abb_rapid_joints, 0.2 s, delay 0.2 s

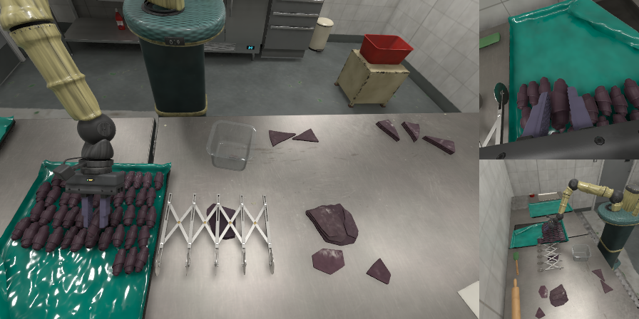R joints 34 75 27 94 9 -32 141, 706 -151 120, 73 -10 -67, -13 -99 0, 25. Torso joints 918. Camera 952 116 670, -59 15 -79, 13 99 9
MoveAbsJ [33.8,74.7,26.9,94.4,8.6,-32.3,141.4], vmax, fine, tool0;
g_MoveTo 25.1;
Set_torso [918.3];

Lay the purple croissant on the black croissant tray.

MoveAbsJ [28.7,82.4,20.9,68.3,16.4,-14.5,138.3], vmax, fine, tool0;
g_MoveTo 24.0;
